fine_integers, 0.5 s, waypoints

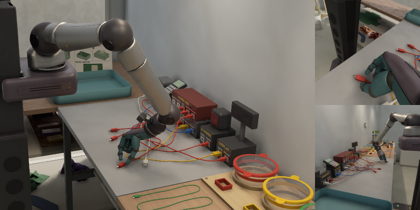R 269 -231 28, -40 -15 -91, -36 93 0, 11, tips 15 29 125, 15 66 125, 6 43 74, -10 40 66, -21 39 60. Base. Camera -267 -1593 799, 41 84 -36, 91 -42 4
26880,-23132,2753,4965,-26636,1075,1088,1504,2852,12457,1531,6558,12534,612,4320,7420,-978,3989,6604,-2106,3871,5988,0,0,0

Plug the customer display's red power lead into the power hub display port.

26474,-23179,1489,4944,-26648,1102,1087,1513,2837,12458,1515,6551,12529,605,4327,7437,-983,3981,6602,-2123,3919,5941,0,-2,0
